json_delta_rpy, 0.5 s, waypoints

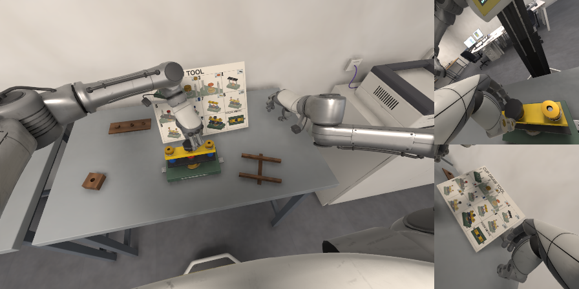R 610 -348 1040, 36 -8 -93, 86 40 30, 36, tips 14 24 134, 26 76 136, 7 77 135, -11 43 72. L 560 -9 1009, 1 -2 -100, 87 49 0, 30, tips 15 -27 134, 25 -79 136, 4 -67 133, -11 -47 60. Base. Camera 134 -24 1553, 58 -11 -80, -20 -98 0

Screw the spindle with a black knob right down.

{"right": {"position": {"x": -1.2, "y": 1.5, "z": 1.2}, "rotation": {"roll": -0.2, "pitch": 0.1, "yaw": 0.0}, "grip": 0.34, "thumb": {"thumb_x": 0.1, "thumb_y": -1.0, "thumb_z": 0.0}, "index": {"index_x": -0.1, "index_y": 0.8, "index_z": 0.0}, "middle": {"middle_x": 0.4, "middle_y": 0.6, "middle_z": 0.0}, "ring": {"ring_x": 0.0, "ring_y": 0.2, "ring_z": -0.5}}, "left": {"position": {"x": -1.2, "y": 2.3, "z": 0.7}, "rotation": {"roll": 0.0, "pitch": 0.0, "yaw": 0.1}, "grip": 0.15, "thumb": {"thumb_x": 1.3, "thumb_y": -23.1, "thumb_z": -7.4}, "index": {"index_x": -0.6, "index_y": 16.8, "index_z": -3.8}, "middle": {"middle_x": 2.2, "middle_y": 4.5, "middle_z": -2.7}, "ring": {"ring_x": 0.0, "ring_y": -0.1, "ring_z": 0.0}}, "base": {"forward": -0.1, "left": 0.3, "turn_left": 0.1}}
